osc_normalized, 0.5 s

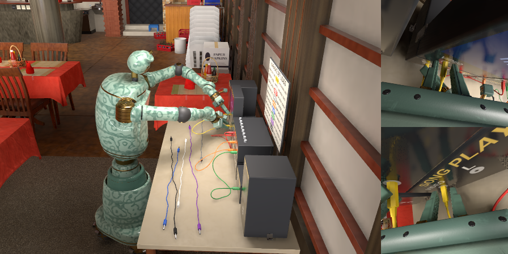R 666 178 62, 63 49 -61, -1 -77 -63, 24. L 671 189 149, 61 -39 -69, 0 -87 50, 24. Base. Camera 503 -1852 1013, -4 90 -43, 100 4 0

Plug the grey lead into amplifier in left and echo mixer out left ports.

[-0.164, -0.134, 0.170, -0.045, 0.011, -0.083, 0.57, -0.224, 0.075, 0.112, 0.026, 0.007, 0.096, 0.56, -0.002, 0.000, 0.000]
